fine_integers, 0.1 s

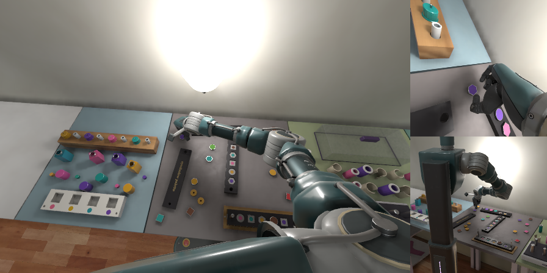R 587 22 34, 0 0 -100, 88 47 0, 22, tips 16 21 106, 17 72 108, 7 43 75, -10 40 66, -22 39 60. Base. Camera 122 -13 752, 52 -9 -85, -17 -99 0
58748,2180,3358,16234,26889,3,2195,1642,2096,10635,1664,7242,10778,657,4340,7451,-990,4033,6586,-2153,3897,5962,0,0,0

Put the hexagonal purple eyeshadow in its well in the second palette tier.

58624,2544,2302,15903,27092,-3,2209,1637,2090,10636,1630,7221,10767,659,4343,7374,-993,4040,6594,-2170,3897,5925,0,1,-3
